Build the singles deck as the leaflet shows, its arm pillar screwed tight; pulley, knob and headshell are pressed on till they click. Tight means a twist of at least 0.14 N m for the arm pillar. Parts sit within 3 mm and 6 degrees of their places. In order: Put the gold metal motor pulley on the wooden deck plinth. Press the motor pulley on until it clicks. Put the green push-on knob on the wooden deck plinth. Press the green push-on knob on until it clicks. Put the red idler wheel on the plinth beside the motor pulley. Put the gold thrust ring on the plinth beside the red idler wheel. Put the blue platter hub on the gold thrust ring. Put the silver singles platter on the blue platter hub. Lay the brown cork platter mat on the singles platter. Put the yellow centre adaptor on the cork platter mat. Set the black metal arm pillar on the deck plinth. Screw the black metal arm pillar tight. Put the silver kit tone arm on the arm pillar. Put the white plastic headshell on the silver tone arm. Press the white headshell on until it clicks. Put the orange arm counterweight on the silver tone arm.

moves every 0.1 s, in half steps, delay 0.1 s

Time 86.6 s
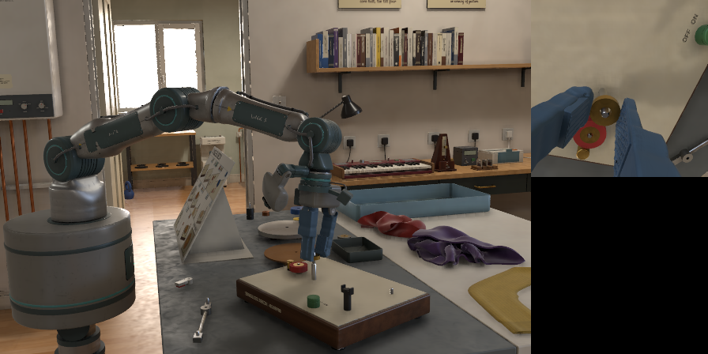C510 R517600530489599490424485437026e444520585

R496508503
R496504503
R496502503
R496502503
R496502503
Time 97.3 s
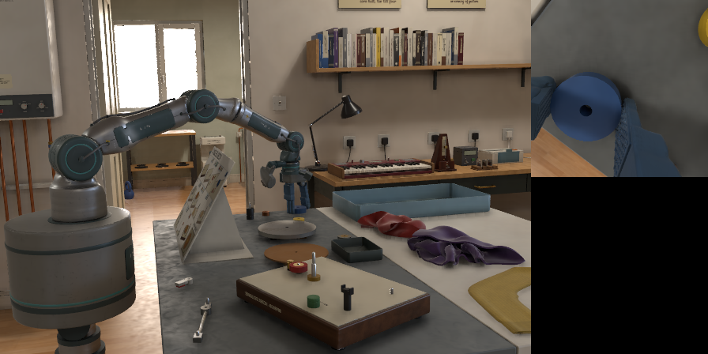C510 R517622735500600500423500436059e443522687

R497438496
R496458498
hold
hold
hold
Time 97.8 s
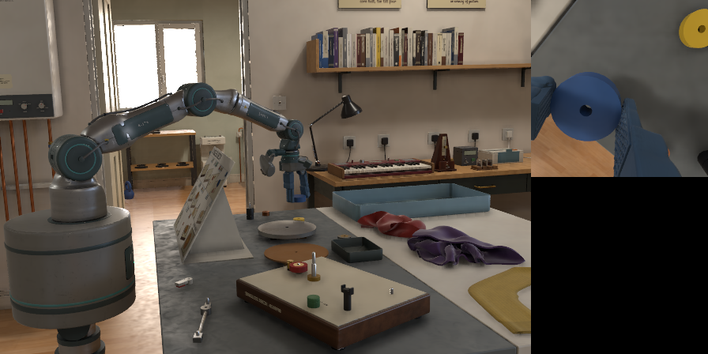C510 R517613735500600500423500436059e441517686

R498474486
R496452471501502498500
R496436445
R495438420500504500500
R496442395499506502500
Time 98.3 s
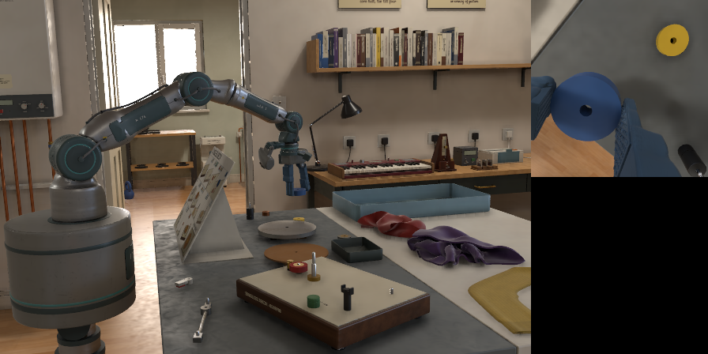C510 R516604728501600500423501437059e439509683

R495448384499506502500
R494454374500506500500
R493460371
R494464369497504501500
R495468370497506501500
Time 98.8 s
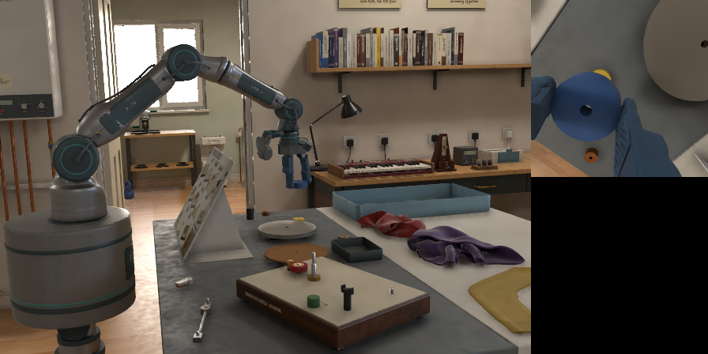C510 R515592697501600501420501440059e434490666

R496474369497506501500
R495476368500506500500
R495478368500506500500
R493478367
R493482367497504501500
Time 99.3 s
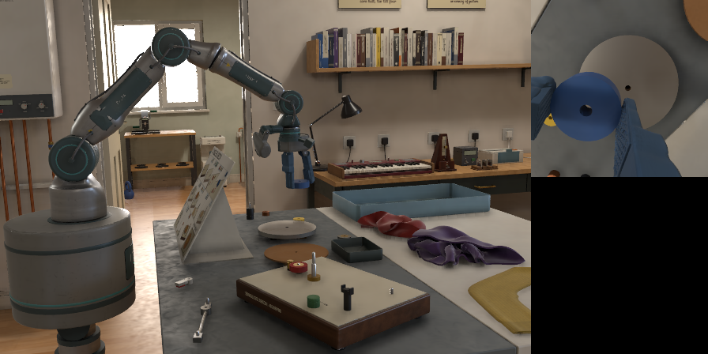C510 R514587663501600501417501445059e430480649

R494484369497506501500
R494486369497506501500
R495488368498504499500
R495490368498504499500
R494490369497506501500
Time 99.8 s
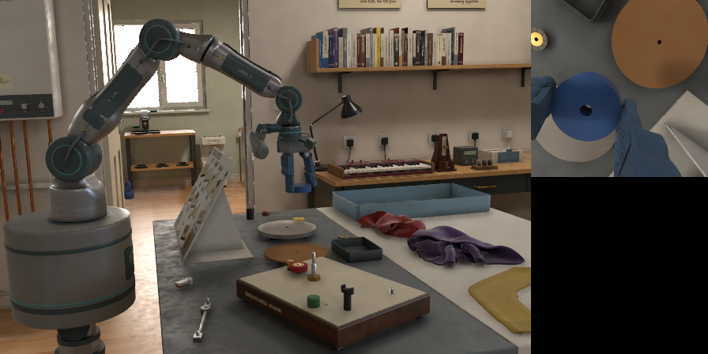C510 R513583629501600501415501448059e427476633

R494492369497506501500
R494494369498504499500
R494496369498504499500
R492496369498506499500
R494498369
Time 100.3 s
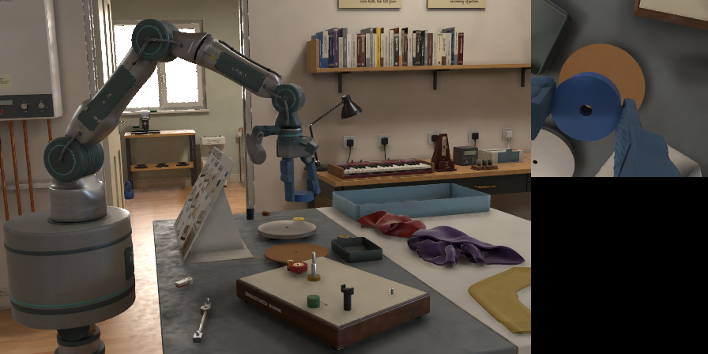C510 R511582595500600501412501452059e427478618

R493502371498504499500
R493504371497506501500
R493508371498506499500
R493512376498504499500
R494518383498504499500
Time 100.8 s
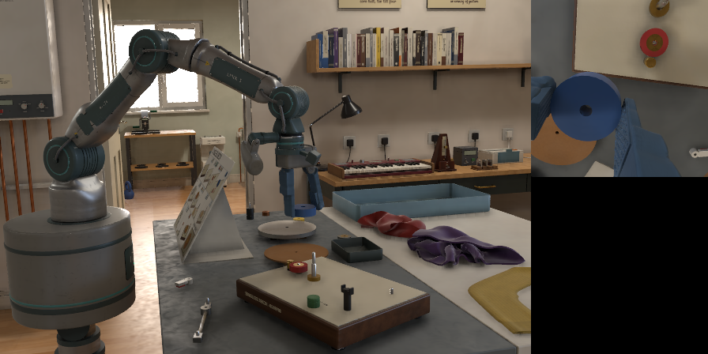C510 R510584560501600501410501456059e429486602

R494526401498504499500
R495532421498504499500
R496534451
R497532474
R498520490
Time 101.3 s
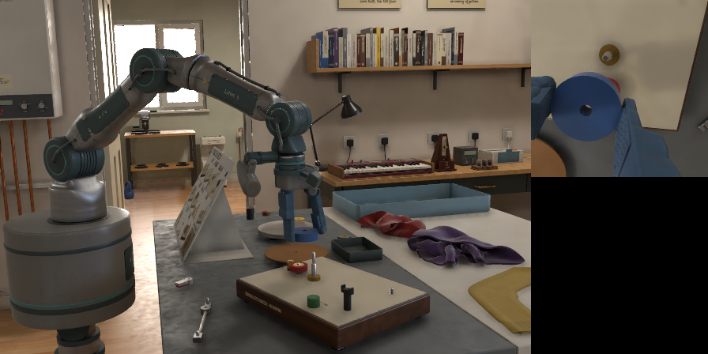C510 R509593539500600501409501458059e432497589

hold
hold
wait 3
R497496505
hold
R497496505
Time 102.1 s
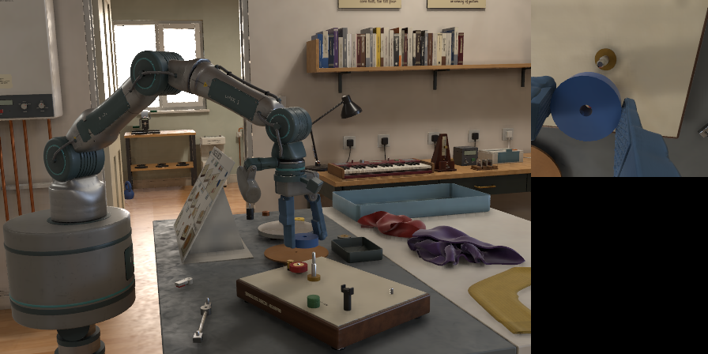C510 R509595538501600500409501458059e433499588

hold
hold
R503498490
R509498478498500499500
R511500470
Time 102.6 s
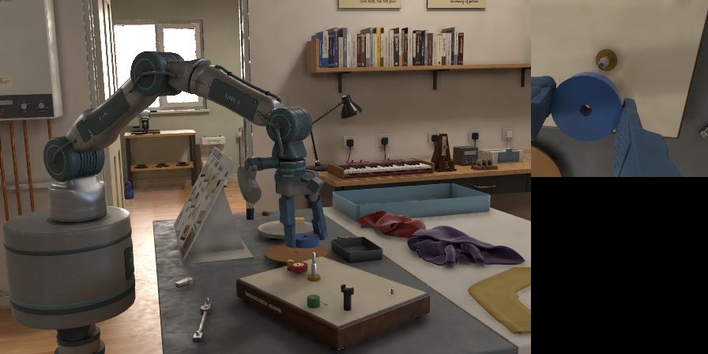C510 R510595537501600500409501458059e433499588

R510500471
R511500474
R509500478
R504504487
R499508497
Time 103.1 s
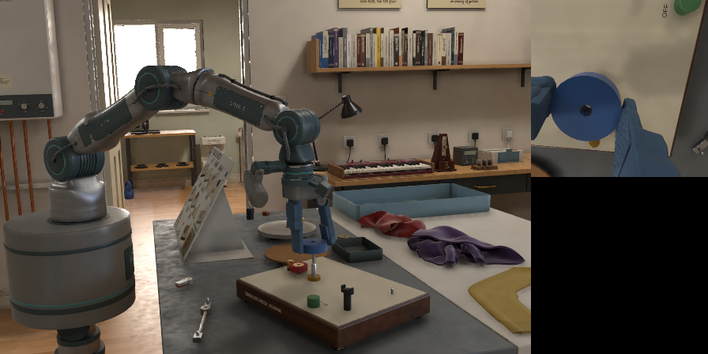C510 R513596530501600500409500458059e436507583

R497508501
R496508503
R497510501
R497510501
R497510501
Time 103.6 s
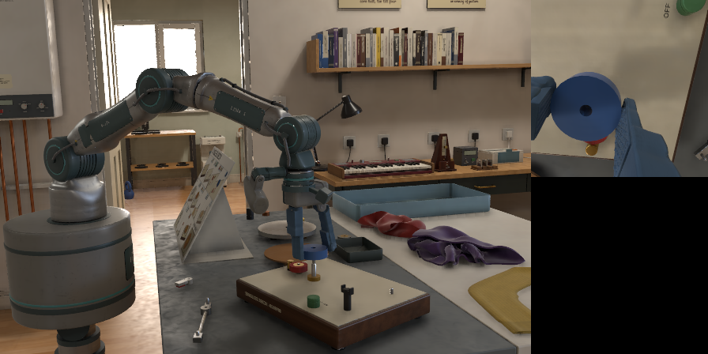C510 R513599530501600499409501458059e436509583

R496508503
R496508503
R498508504
R499506502
R497502501
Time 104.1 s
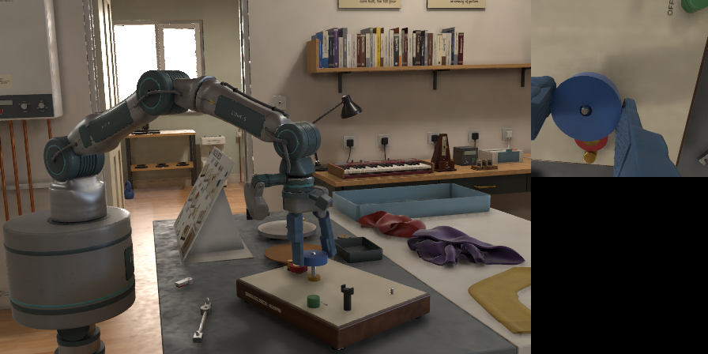C510 R513602530501600499409500458059e437510582

R497500501
R496500503
R496502503
hold
hold
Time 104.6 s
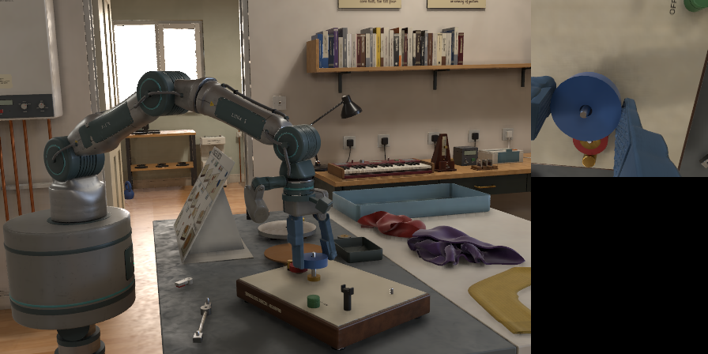C510 R513603530501600499409501458059e437511582

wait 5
R495506502
R495516502
R496524500
R495522502
R495516502
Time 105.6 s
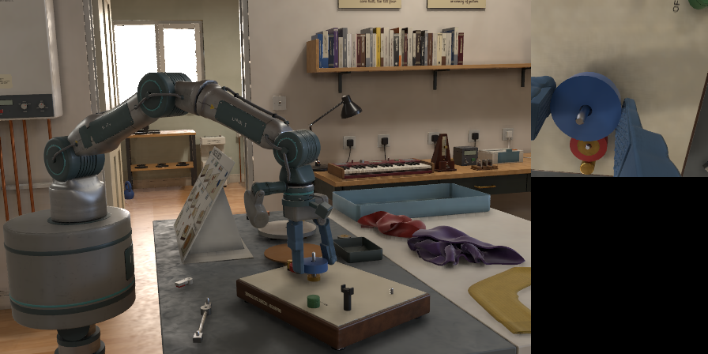C510 R513607530501600499409501458059e437512582

R495508502
hold
R495500502
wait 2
R495498502500500500510
R495498502500500500508
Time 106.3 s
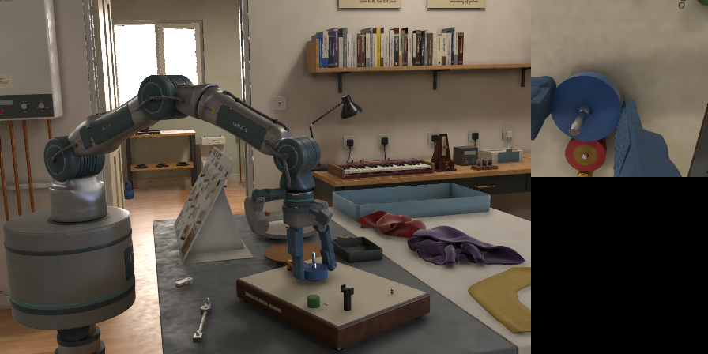C510 R513609530501600499409501458059e438513582

hold
R497498501
hold
hold
R496496503
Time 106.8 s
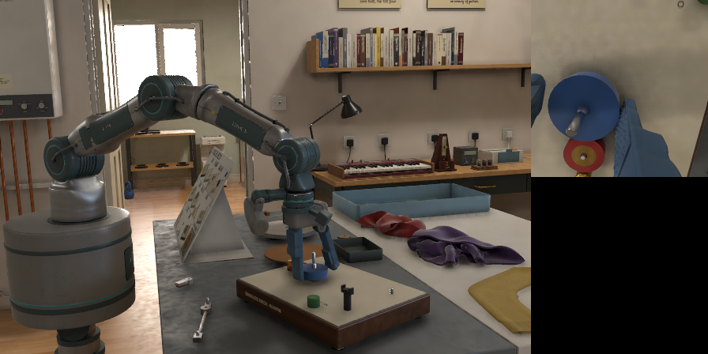C510 R513610530501600499409501458067e438513581

R493492501
R494484499
R496472500
R496470503
hold
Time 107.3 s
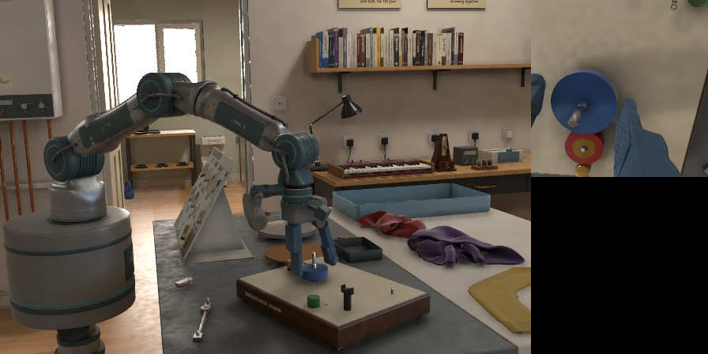C510 R512606530501600499409501458067e437512582

hold
hold
hold
hold
R497476514498510504500
R496456531496520507500
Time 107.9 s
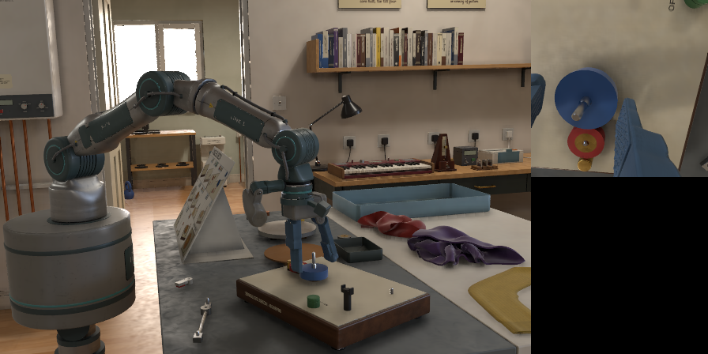C510 R512605530501600499409501458067e437511582

R496450563496534513500
R493462590496546518500
R494474615496556521500
R492480628499558524482
R491484634502558523500
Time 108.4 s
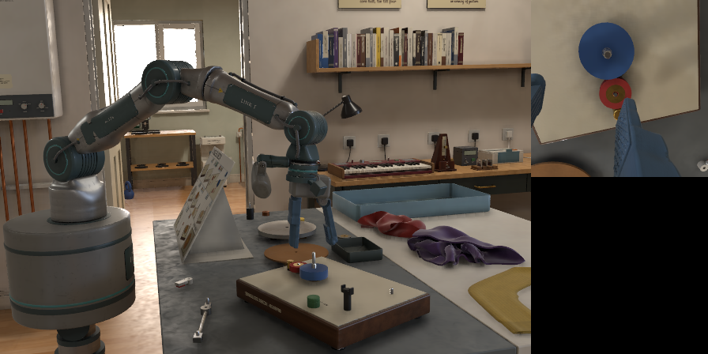C510 R512596547488599498401488491067e439504592

R492490637504558522500
R492494637507556521500
R494496638510556521500
R494498638513554520500
R495498640515554519500
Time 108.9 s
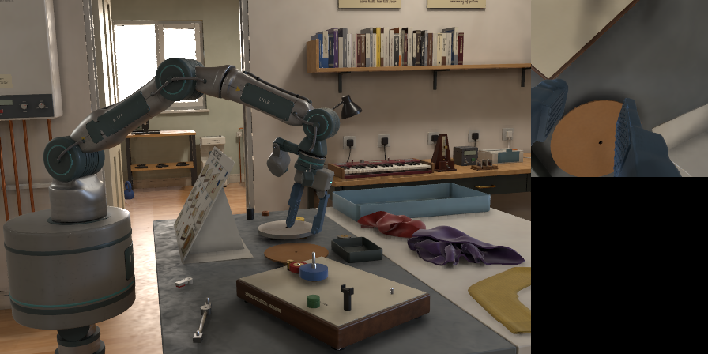C510 R511594582471595511413469539049e444503605

R496500641516554517500
R496502641517554515500
R497506640519552512500
R500510639520552510500
R500514634520552510500
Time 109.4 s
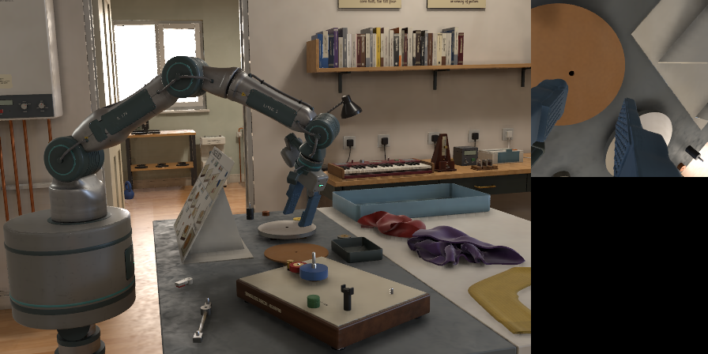C510 R510595618469587537446451568049e445500614

R502518626521548508500
R502524608518542504500
R502532586515534501500
R501536556511524501500
R501534530507514499500
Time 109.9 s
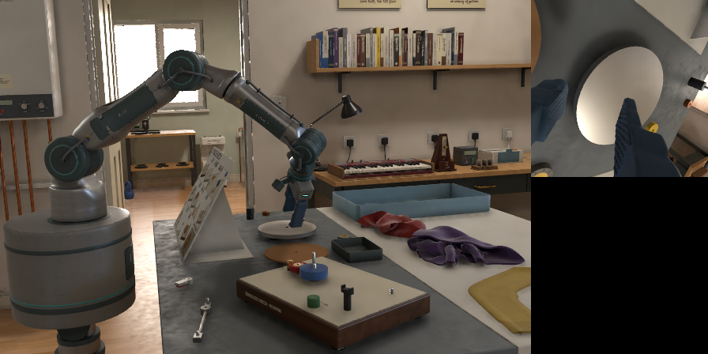C510 R511601647482578559479438575049e445497621

R501522512
hold
hold
hold
hold
hold
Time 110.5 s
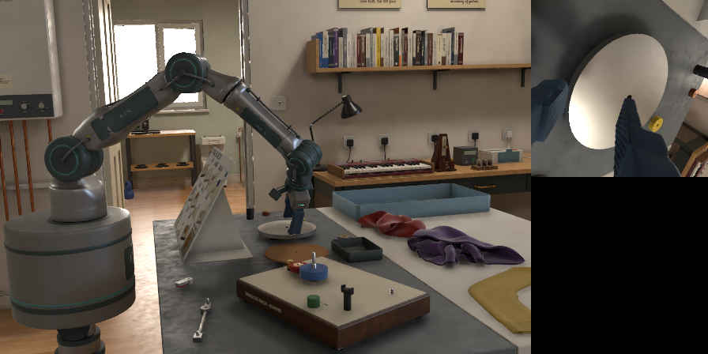C510 R511606651486577563483436575049e446498622

R499498502
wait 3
R502512505
R504526511
R504532513
R504528513
R502524510
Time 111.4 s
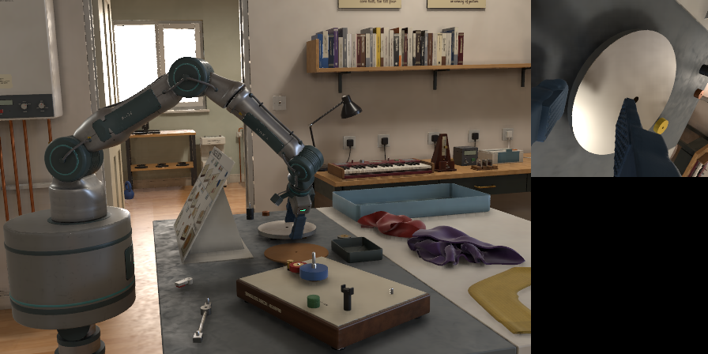C510 R512611653486576563483436575049e448502622

R498518508
R497512505
R496506503
hold
hold
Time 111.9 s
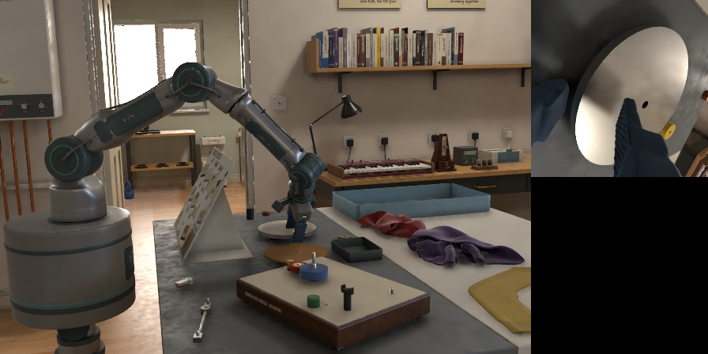C510 R513615654486577563483436575048e450505623

R496498509
R494496517
R493496523
R492496525
R492498525
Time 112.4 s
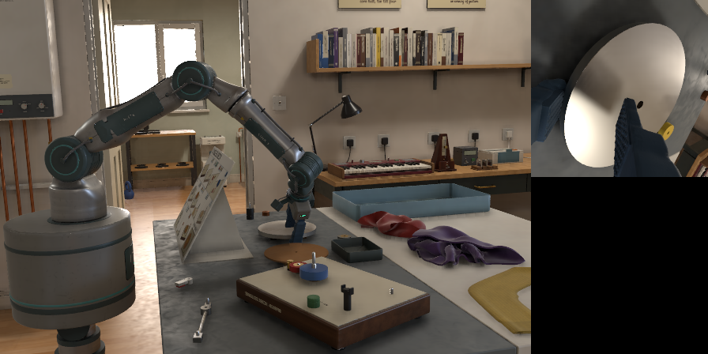C510 R512615657486577562483436575050e449504624

R492496525
R495490515506500501500
R496484507513500502500
R498478499518500504500
R497472501521500506500
